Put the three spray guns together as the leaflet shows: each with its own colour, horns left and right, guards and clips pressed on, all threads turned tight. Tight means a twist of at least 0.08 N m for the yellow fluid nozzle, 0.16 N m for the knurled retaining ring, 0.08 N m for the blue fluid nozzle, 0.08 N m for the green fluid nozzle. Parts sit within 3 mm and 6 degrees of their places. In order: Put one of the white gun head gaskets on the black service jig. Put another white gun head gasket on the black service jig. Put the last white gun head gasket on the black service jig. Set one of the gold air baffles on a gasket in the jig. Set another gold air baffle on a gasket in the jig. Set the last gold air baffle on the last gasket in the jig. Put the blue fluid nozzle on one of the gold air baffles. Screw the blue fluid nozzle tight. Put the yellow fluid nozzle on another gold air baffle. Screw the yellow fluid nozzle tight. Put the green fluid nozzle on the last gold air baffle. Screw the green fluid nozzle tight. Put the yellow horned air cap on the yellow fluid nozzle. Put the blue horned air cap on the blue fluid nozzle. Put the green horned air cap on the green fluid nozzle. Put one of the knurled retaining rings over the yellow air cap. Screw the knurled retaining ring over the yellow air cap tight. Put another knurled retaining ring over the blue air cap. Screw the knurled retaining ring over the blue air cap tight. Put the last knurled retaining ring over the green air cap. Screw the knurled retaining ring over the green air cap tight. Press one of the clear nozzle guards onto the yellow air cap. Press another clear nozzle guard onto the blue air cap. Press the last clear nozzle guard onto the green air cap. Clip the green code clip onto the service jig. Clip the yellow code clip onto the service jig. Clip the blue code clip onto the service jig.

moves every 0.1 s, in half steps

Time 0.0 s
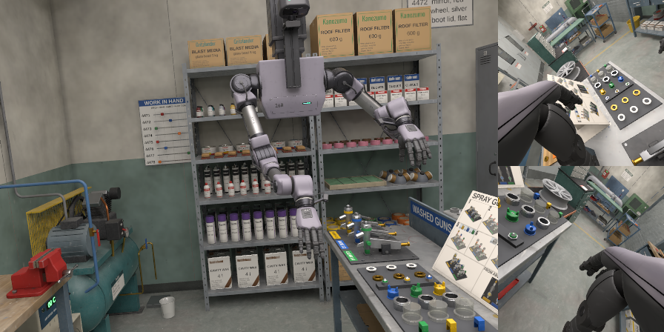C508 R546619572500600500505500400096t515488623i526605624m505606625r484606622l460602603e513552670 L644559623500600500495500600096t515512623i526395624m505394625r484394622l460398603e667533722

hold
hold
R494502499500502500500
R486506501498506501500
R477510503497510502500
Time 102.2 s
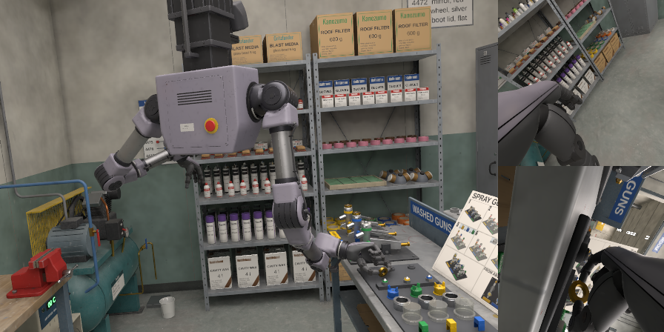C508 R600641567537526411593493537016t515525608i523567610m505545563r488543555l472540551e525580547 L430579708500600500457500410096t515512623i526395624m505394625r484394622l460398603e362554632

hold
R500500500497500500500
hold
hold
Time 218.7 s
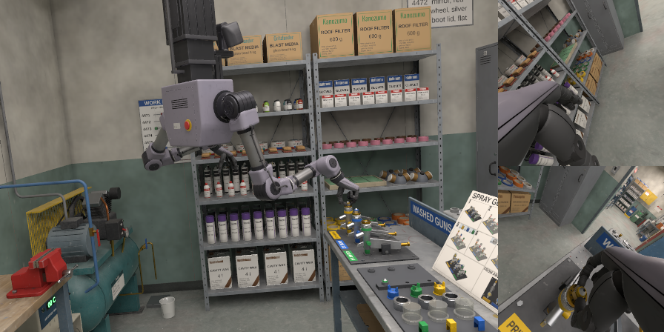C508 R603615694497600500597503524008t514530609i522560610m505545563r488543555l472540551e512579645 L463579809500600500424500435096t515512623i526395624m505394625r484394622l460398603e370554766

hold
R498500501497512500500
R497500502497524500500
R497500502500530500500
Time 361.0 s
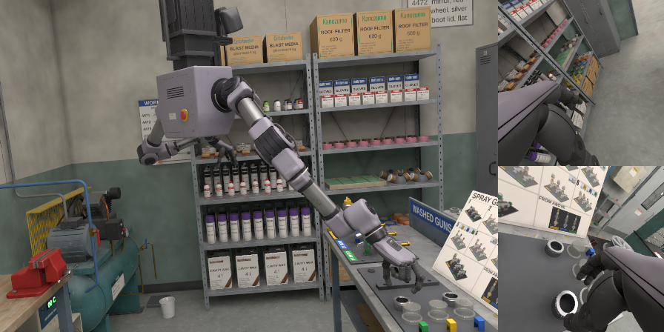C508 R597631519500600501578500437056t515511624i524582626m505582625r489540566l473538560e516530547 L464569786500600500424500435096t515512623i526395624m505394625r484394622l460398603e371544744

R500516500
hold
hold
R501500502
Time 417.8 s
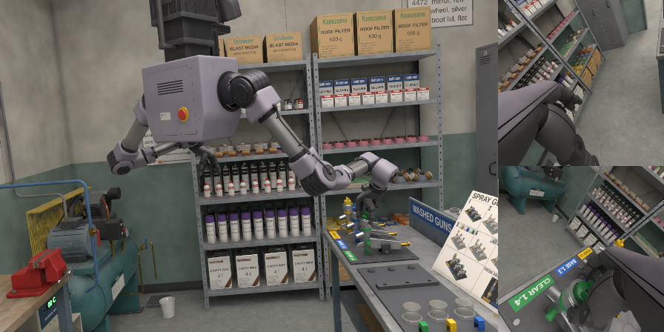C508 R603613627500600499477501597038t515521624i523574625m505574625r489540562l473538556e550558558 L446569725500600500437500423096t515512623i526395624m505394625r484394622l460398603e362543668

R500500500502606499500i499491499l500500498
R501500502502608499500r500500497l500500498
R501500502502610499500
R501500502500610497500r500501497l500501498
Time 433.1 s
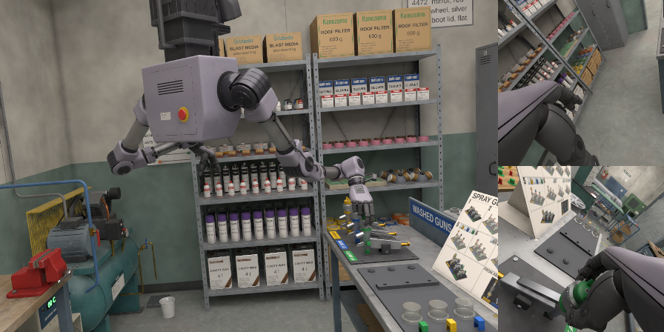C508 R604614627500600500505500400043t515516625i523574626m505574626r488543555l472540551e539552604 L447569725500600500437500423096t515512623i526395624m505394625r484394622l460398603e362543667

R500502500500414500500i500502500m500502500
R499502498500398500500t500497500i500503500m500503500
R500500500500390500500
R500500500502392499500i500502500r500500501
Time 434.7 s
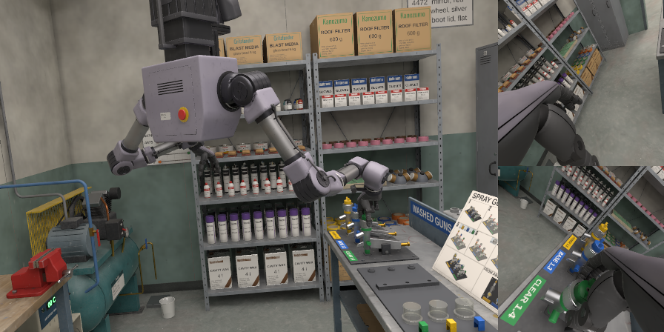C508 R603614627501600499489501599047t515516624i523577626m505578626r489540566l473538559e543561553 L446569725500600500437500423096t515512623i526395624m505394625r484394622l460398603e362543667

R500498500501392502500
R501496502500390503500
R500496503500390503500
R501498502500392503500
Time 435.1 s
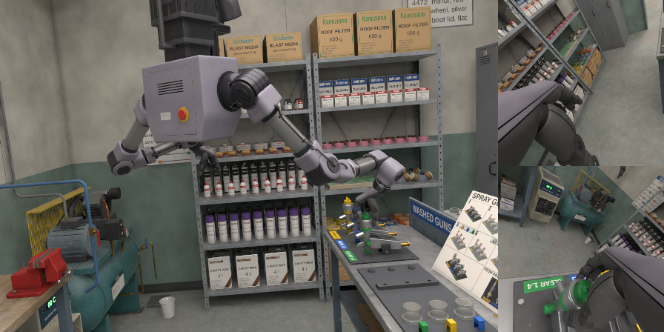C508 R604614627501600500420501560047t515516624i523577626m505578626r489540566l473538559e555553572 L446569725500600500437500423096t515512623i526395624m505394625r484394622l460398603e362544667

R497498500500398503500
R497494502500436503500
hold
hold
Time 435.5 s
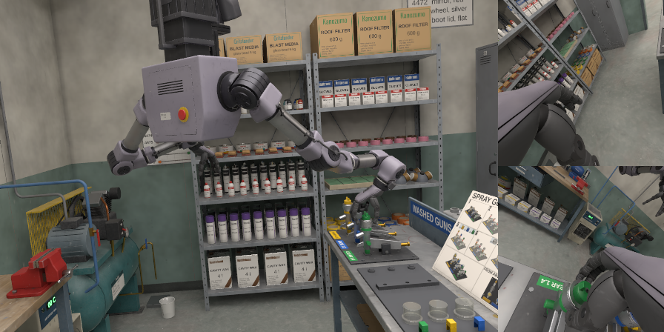C508 R603614627500600501403500526047t515516624i523577626m505578626r489540566l473538559e560545589 L446569725500600500437500423096t515512623i526395624m505394625r484394622l460398603e362544667

hold
R500500503498502501500t500502500i500498500m500498500
R498500501498504501500t500505500i499494500m500494500
R500498500500504500500
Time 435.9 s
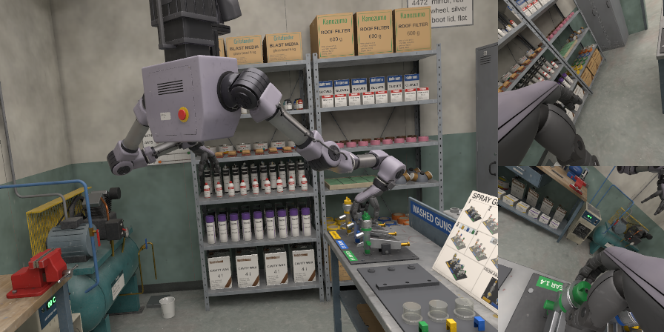C508 R603614627500600500404499527042t515517624i523574626m505574626r489540566l473538559e560544589 L446569725500600500437500423096t515512623i526395624m505394625r484394622l460398603e362544667

R502500499500512500500t500499500i499494500m500494500
R502502499499550498500t500501500i500498500m500499500
R502502499499588498500t501513498i499492498m500494498r500500499l500500499
R500500497502604499500t502525495i499486497m500489496r500500497l500500497
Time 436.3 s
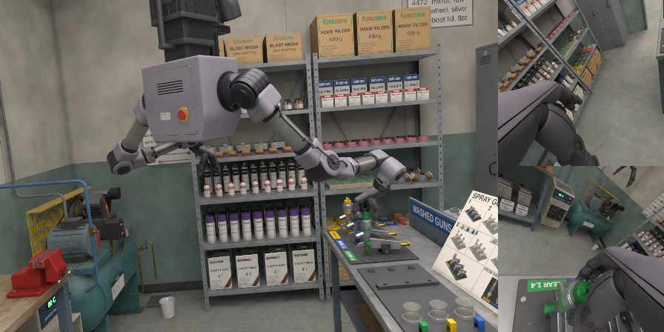C508 R603614627500600499425501566039t514519624i523573626m505573626r489540565l473538559e557551577 L446569725500600500437500423096t515512623i526395624m505394625r484394622l460398603e362543667

R502500499503608500500t503532491i499482495m500484494
R502500499503612500500t504531491m500484494r500500497
R502500499502612499500t504531491i498481495m500483494r500500497l500500498
R500500500502612499500l500500498
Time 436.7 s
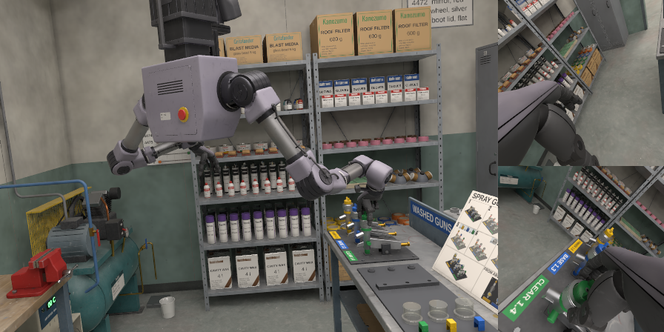C508 R603614627500600499498501600038t514520624i523573626m505572625r489540561l473538556e546560554 L446569725500600500437500423096t515512623i526395624m505394625r484394622l460398603e362543667

R500500500502612499500r500500497l500500498
R502500499502612499500l500501498
R502500499502610499500r500501497l500501498
R500500500500610497500
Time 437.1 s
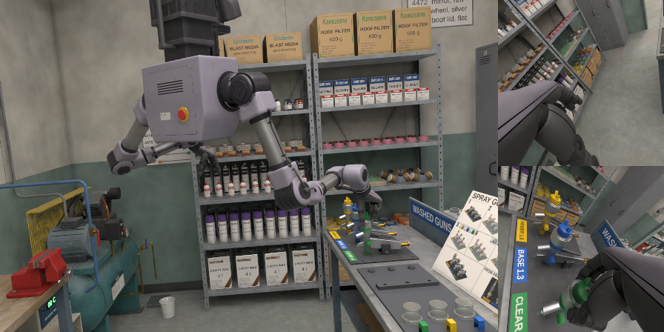C508 R603614627499600500572501570038t514519624i523572626m505572625r488541558l473539553e528568554 L446569725500600500437500423096t515512623i526395624m505394625r484394622l460398603e362544667

R500500500499610498500t504532490r500501498l500501498
R500498500499604498500
R500498500498590497500
R501498502498576497500r500501499l500501499
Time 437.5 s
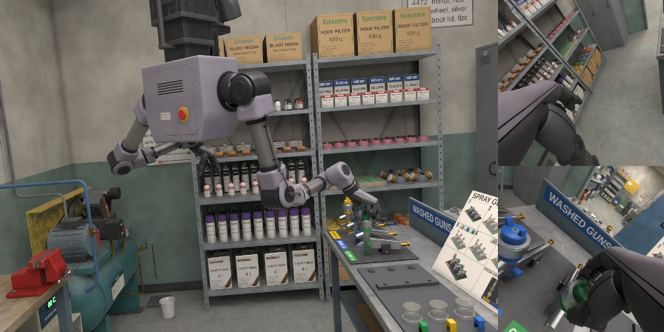C508 R603614627500600500600500504038t514519624i523572626m505572625r488542557l472539551e518570570 L446569725500600500437500423096t515512623i526395624m505394625r484394622l460398603e362544667

R501498502499562498500
R502498499499556498500
R502498499499554498500
R500498500500556500500
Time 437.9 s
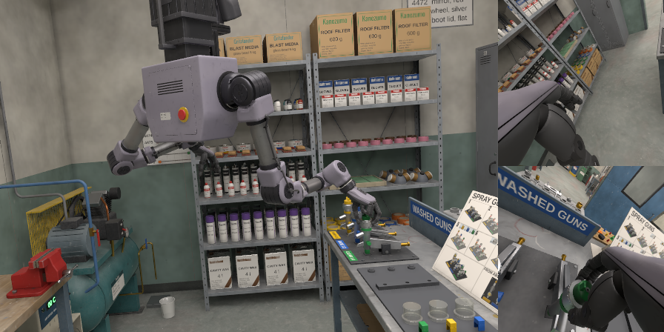C508 R603614627500600500593500463038t512519624i523572626m505572625r488543556l472540551e519569580 L446569725500600500437500423096t515512623i526395624m505394625r484394622l460398603e362544667

R502498499500556500500t508532490
R502498499497556500500
R500498500498552501500
R500498500500540500500
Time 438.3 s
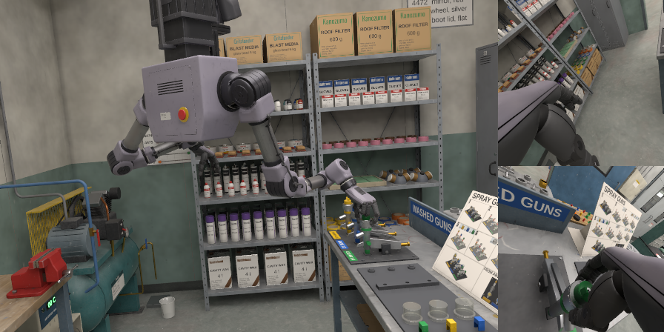C508 R604614627500600500572500430037t511519624i523571625m505572625r488543556l472540551e523565589 L446569725500600500437500423096t515512623i526395624m505394625r484394622l460398603e362544667

R498498497500528500500t511533490i499484495
R499500498500492500500
hold
hold
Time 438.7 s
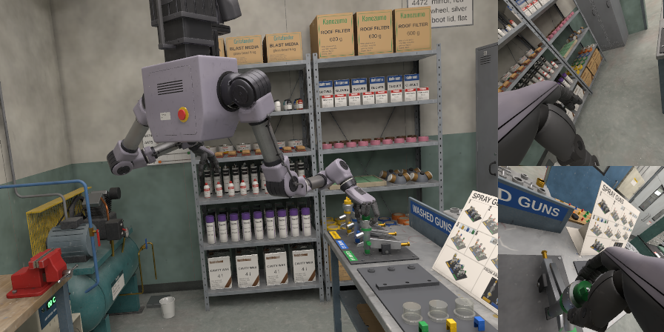C508 R604614627500600500573500431037t513519624i523571625m505571625r488543556l472540551e524565590 L446569725500600500437500423096t515512623i526395624m505394625r484394622l460398603e362543667

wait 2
Rt506521496i499490498m500490497
R501498502t501504500i500498500m500498500
R501498502498502501500t500499500i500501500m500501500
hold
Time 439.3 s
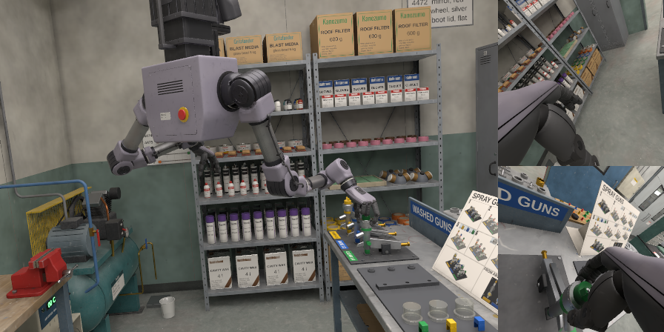C508 R604614627500600500572500431041t512517625i523573625m505573626r488543556l472540551e524565590 L446569725500600500437500423096t515512623i526395624m505394625r484394622l460398603e362544667

R500498500500500500500t501500500i500501500m500501500
R500494500t501500500i500501500
R500484500t501497500i500504500m500504500
R500472500t501494500i501508500m500507500r500499504l500499503
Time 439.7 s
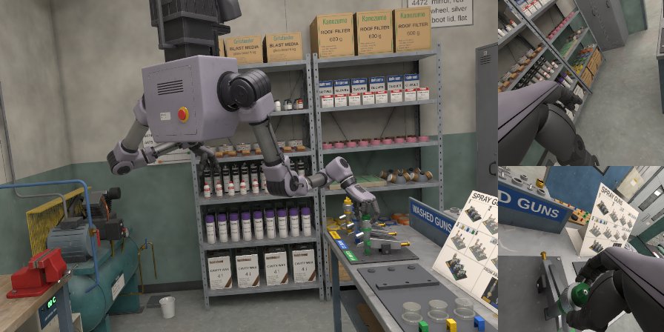C508 R604611627500600500573500431046t513515624i523575625m505576626r488542556l472540551e524565590 L446569725500600500437500423096t515512623i526395624m505394625r484394622l460398603e362544667

R500458500t502493500i501508500m500508500r500499505l501498505
R500446500t501496500r500499505l501498506
R501436502t501500500r500499505l500499505
R500436497r500499505l500499504
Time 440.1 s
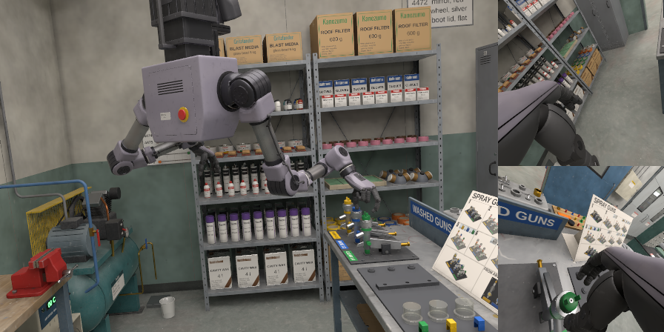C508 R604599627500600500573500431057t515511624i524582625m505582626r489541563l473538558e524564591 L446569725500600500437500423096t515512623i526395624m505394625r484394622l460398603e362543667

R500448480500502500500r500499504
R498464458l500500501
R494486434498502501500
R494502415
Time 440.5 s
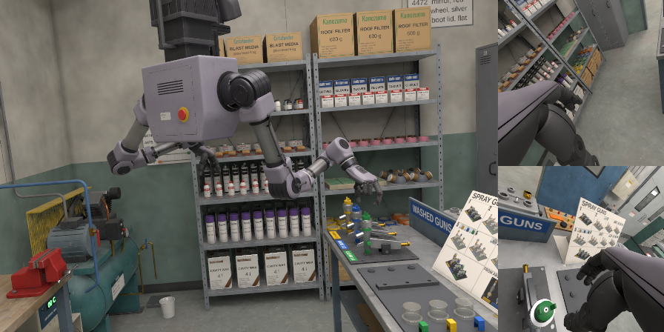C508 R603593616500600500572500430056t515511625i524582625m505582626r489540566l473538559e525566584 L446569725500600500437500423096t515512623i526395624m505394625r484394622l460398603e362543667

R494522405500502500500
R495538400
R494546398500502500500
R495548400500504500500
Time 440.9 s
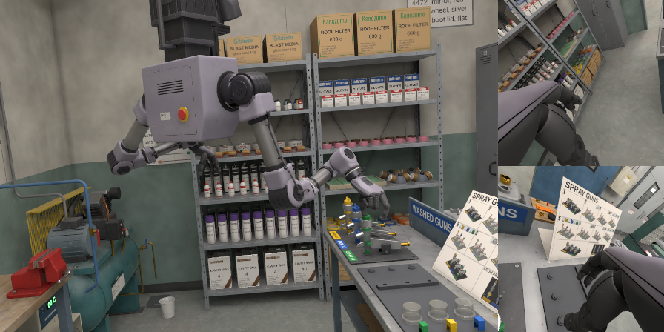C508 R602601594500600500571500429056t515511625i524582625m505582626r489540566l473538559e524569562 L446569725500600500437500423096t515512623i526395624m505394625r484394622l460398603e362543668

R494546398
R495542397
R495536397500502500500
R494534393
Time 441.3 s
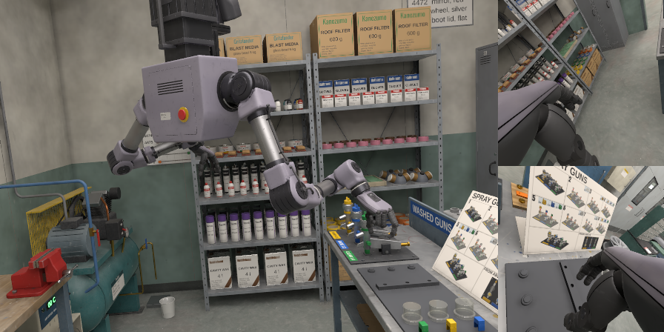C508 R601610572500600500569500428056t515511625i524582625m505582626r489540566l473538559e524565536 L446569725500600500437500423096t515512623i526395624m505394625r484394622l460398603e362543668

R493532391498504501500
R494530395
R494528395500502500500
R494526395
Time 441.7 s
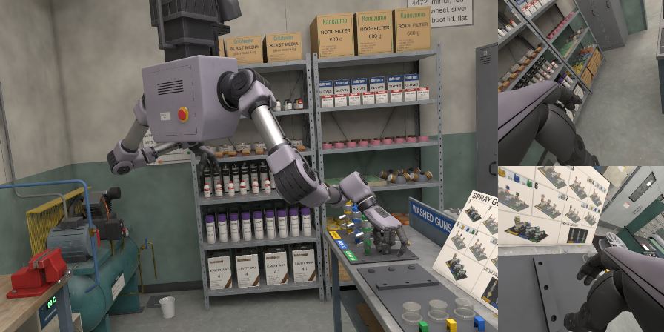C508 R600617548500600500568500427056t515511625i524582625m505582626r489540566l473538559e527551511 L446569725500600500437500423096t515512623i526395624m505394625r484394622l460398603e362543668

R493524394500502500500
R494522395500504500500
R494522395
R494524393500502500500
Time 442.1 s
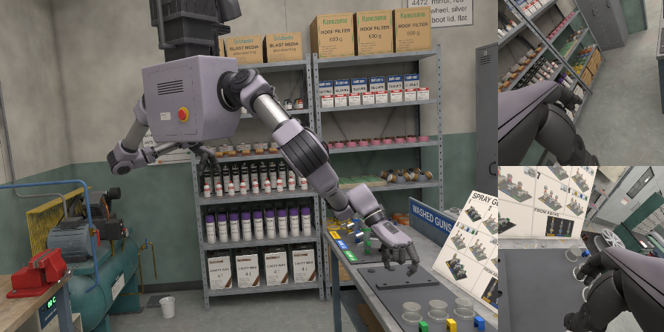C508 R598622525500600500567500426056t515511625i524582625m505582626r489540566l473538559e532531496 L446569725500600500437500423096t515512623i526395624m505394625r484394622l460398603e362543668

R494524393500502500500
R495524400500502500500
R494524415500502500500
R495524438
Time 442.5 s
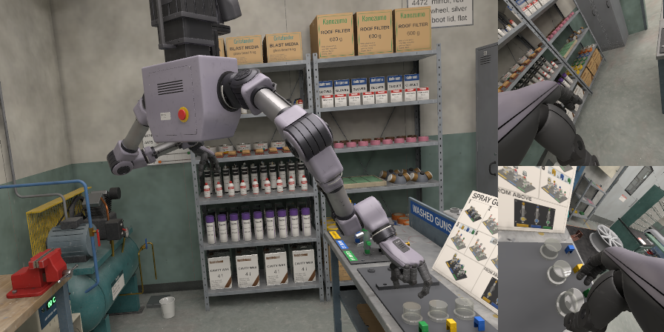C508 R598627505500600501566501424056t515511625i524582625m505582626r489540566l473538559e534521490 L446569725500600500437500423096t515512623i526395624m505394625r484394622l460398603e362543667

R498524468
R499526488
R498516501
hold
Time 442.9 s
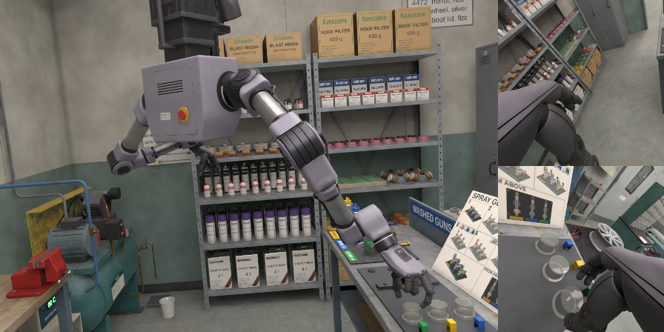C508 R597632503500600501566501425056t515511625i524582625m505582626r489540566l473538559e530526491 L446569725500600500437500423096t515512623i526395624m505394625r484394622l460398603e362544667

hold
R502516499
R502532499499502498500
R500536500
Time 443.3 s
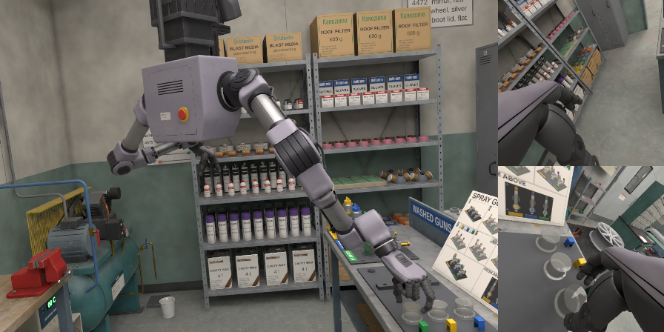C508 R597636502500600500565500424056t515511625i524582625m505582626r489540566l473538559e527531494 L446569725500600500437500423096t515512623i526395624m505394625r484394622l460398603e362544667

R500530500
R502522499
R500518500
R500510500
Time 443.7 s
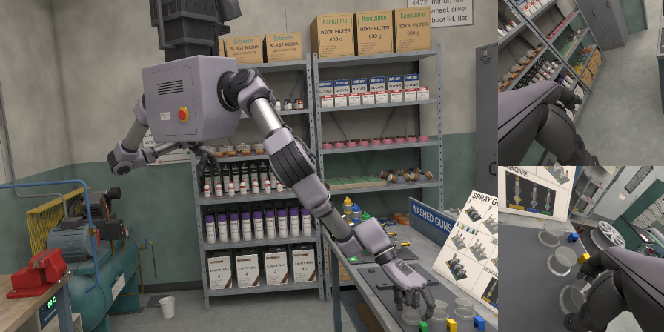C508 R598641502500600500565500424056t515511625i524582625m505582626r489540566l473538559e524538497 L446569725500600500437500423096t515512623i526395624m505394625r484394622l460398603e362544667

hold
hold
Rt500502500i500498500m500498500
Rt500505500i500495500m500494500
hold
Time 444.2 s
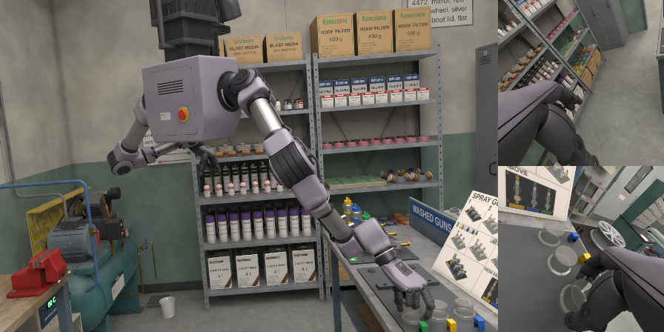C508 R598641502500600500565500424050t515514625i523579625m505579626r489540566l473538559e524538498 L446569725500600500437500423096t515512623i526395624m505394625r484394622l460398603e362544667

Rt500504500i500495500m500494499
Rt500504500i500495500m500494500
Rt500504500i500495500m500494500
Rt500504500i500495500m500495500
Rt500499500i500495500m500500499
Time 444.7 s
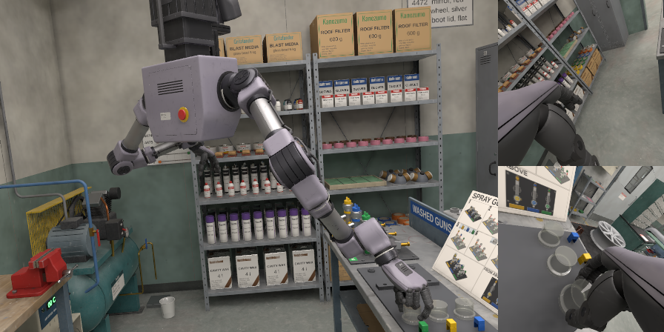C508 R598641502500600500565500424041t515517625i523573625m505572626r489540566l473538559e524538498 L446569725500600500437500423096t515512623i526395624m505394625r484394622l460398603e362543667

Rt500501500i500499500m500498500
Rt501512498i500496499m500494498r500500499l500500499
Rt502522496i499492498m500490497r500500497l500500497
hold
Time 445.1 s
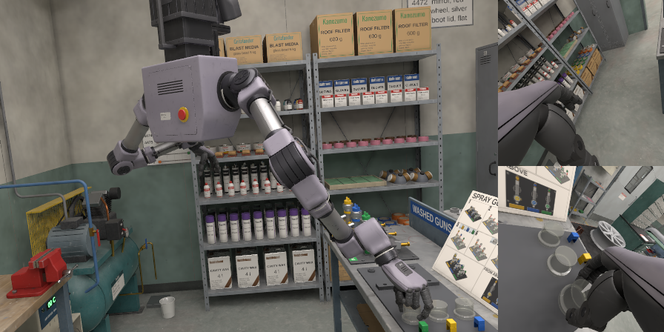C508 R598641502500600500565500424038t515518624i523571625m505571625r489540564l473538557e524538498 L446569725500600500437500423096t515512623i526395624m505394625r484394622l460398603e362543667

Ri499491498m500490497r500500497
R500494500r500500497l500500498
R500486500500500503500l500500498
R500474500r500500497l500500498
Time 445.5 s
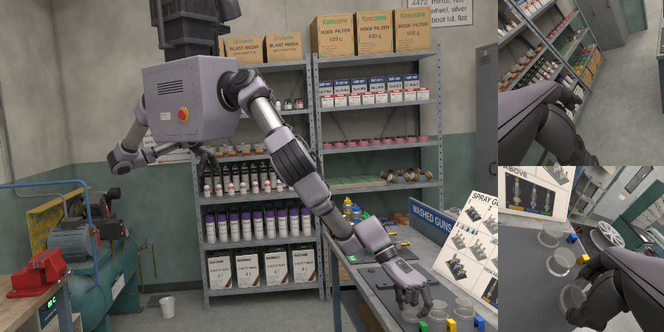C508 R598639502499600500565500424038t515518625i523571625m505571625r489540561l473538555e525537497 L446569725500600500437500423096t515512623i526395624m505394625r484394622l460398603e362543667

R501464504500498500500r500501497l500501498
R501452524500492500500
R501448553500484500500t501520496r500501498l500501498
R501452583500478500500t501521495i499490498m500489497r500501498l500501498
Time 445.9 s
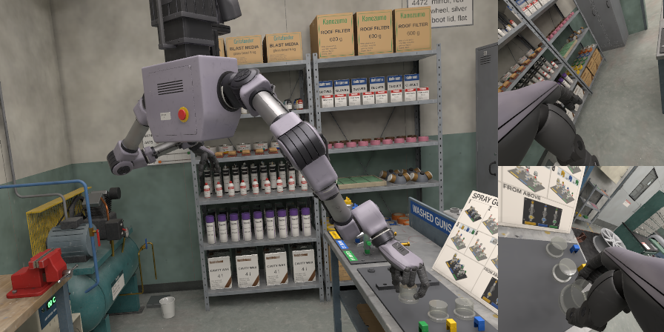C508 R598628510500600499571499430038t515519625i523571625m505571625r488541557l473539553e530526492 L446569725500600500437500423096t515512623i526395624m505394625r484394622l460398603e362543667

R501462598501476502500t502524494i499489497m500488496
R503466607501474502500t502526493i499488497m500486495r500501499l500501499
R504468606500472500500t503527493i499487497r500501499l500501499
R503470604500474500500
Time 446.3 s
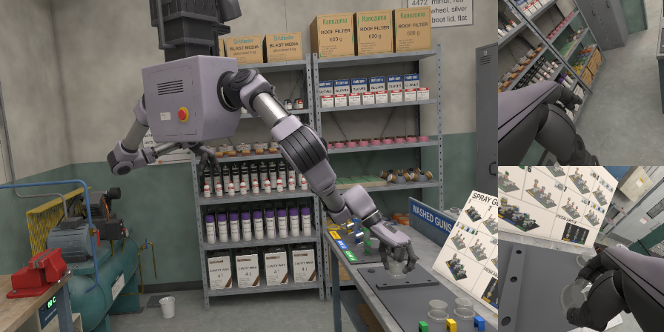C508 R598621533500600499584500445037t514519624i523571625m505571625r488543556l472540551e531529493 L446569725500600500437500423096t515512623i526395624m505394625r484394622l460398603e362544667

R502468606500474500500
R501468608500474500500
R503470607501476502500
R503468607503476500500
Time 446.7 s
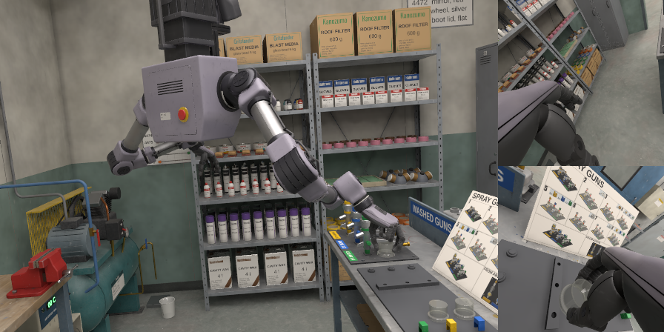C508 R598614557499600499592500462037t514519624i523571625m505571625r488543556l472540551e527542502 L446569725500600500437500423096t515512623i526395624m505394625r484394622l460398603e362544667

R503468604502476499500
R502468606500476500500
R502468606500476500500
R503468607500474500500
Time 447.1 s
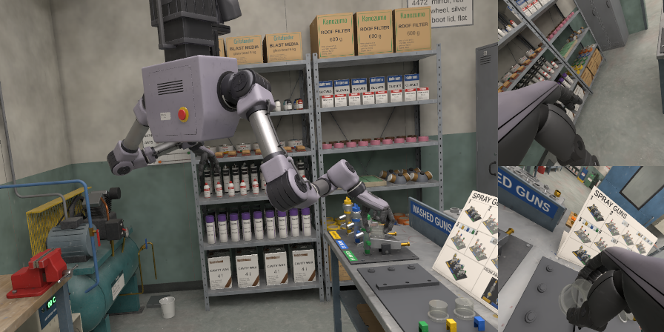C508 R599606580500600499598500480037t514519624i523571625m505571625r488543556l472540551e522558519 L446569725500600500437500423096t515512623i526395624m505394625r484394622l460398603e362544667

R504468606500474500500
R504468606500476500500
R504466609502476499500
R503468607502476499500
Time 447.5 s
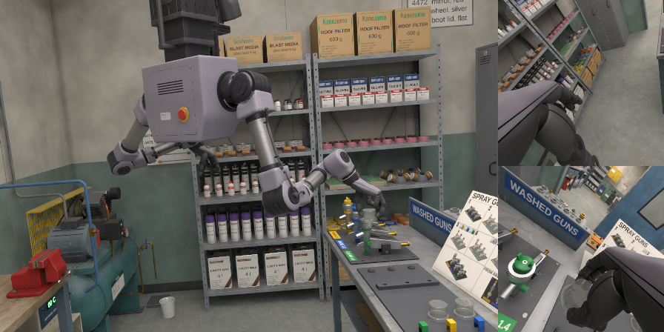C508 R599599604500600500600500498037t514519624i523571625m505571625r488543556l472540551e519568543 L446569725500600500437500423096t515512623i526395624m505394625r484394622l460398603e362544667

R502470606500474500500
R502476606500476500500
R504480612500476500500
R504488612501476502500
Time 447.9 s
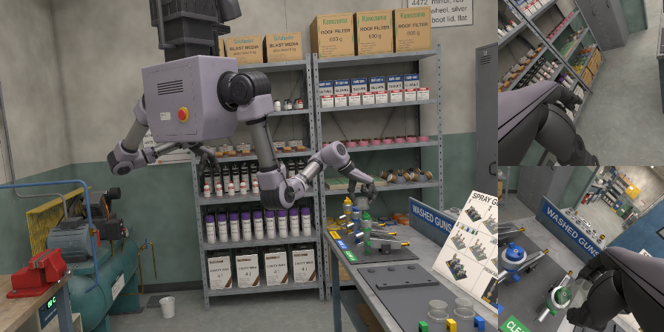C508 R600594628500600499599500517037t514519624i523571625m505571625r488543556l472540551e518570569 L446569725500600500437500423096t515512623i526395624m505394625r484394622l460398603e362544667

R506494607501476502500
R504496609502476499500
R502496613502476499500
R502496610502476499500
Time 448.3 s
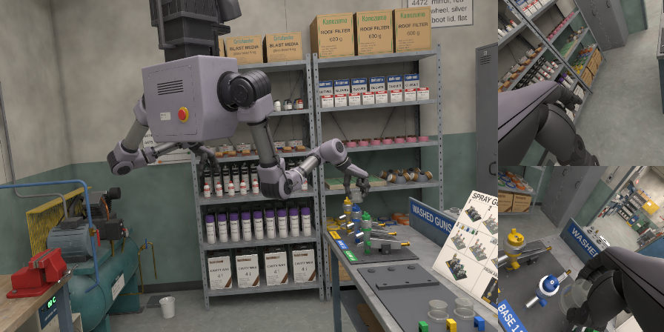C508 R600593652500600499594500535037t514519624i523571625m505571625r488543556l472540551e519566589 L446569725500600500437500423096t515512623i526395624m505394625r484394622l460398603e362544667

R505496610502474499500
R505496610500474500500
R503498607500474500500
R504498609502474499500
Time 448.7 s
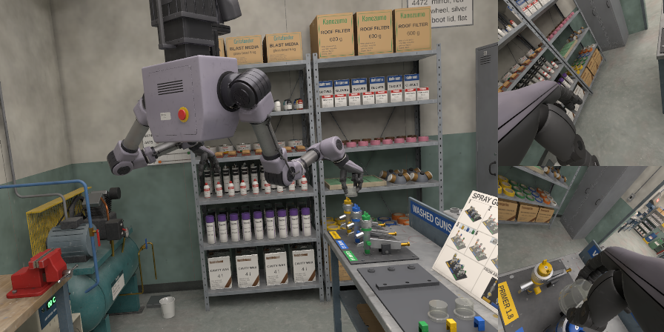C508 R601593676500600499585500553037t514519624i523571625m505571625r488543556l472540551e523558605 L446569725500600500437500423096t515512623i526395624m505394625r484394622l460398603e362544667

R504500609503474500500
R505510590501476502500
R502522564500482500500
R502530534502490499500
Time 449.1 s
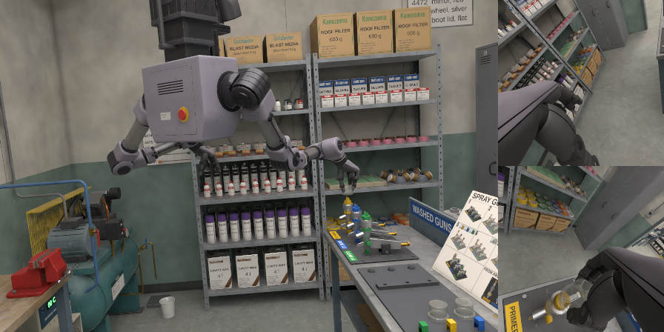C508 R602595694500600499575501566037t514519624i523571625m505571625r488543556l472540551e529547618 L446569725500600500437500423096t515512623i526395624m505394625r484394622l460398603e362544667

R500528510
R502520496
hold
Rt504527493m500485495
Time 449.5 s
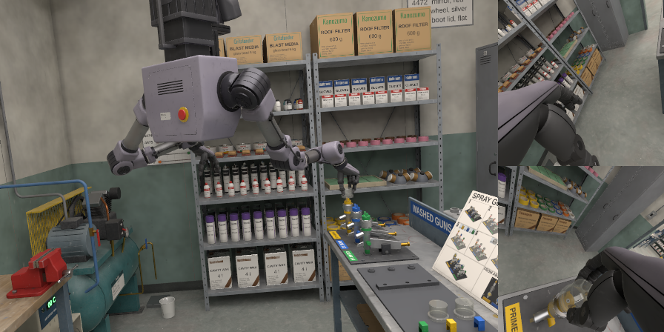C508 R602598694501600500575500566037t514519624i523571625m505571625r488543556l472540551e530546618 L446569725500600500437500423096t515512623i526395624m505394625r484394622l460398603e362544667

hold
R500502500
R501506502
R502508503501500502500
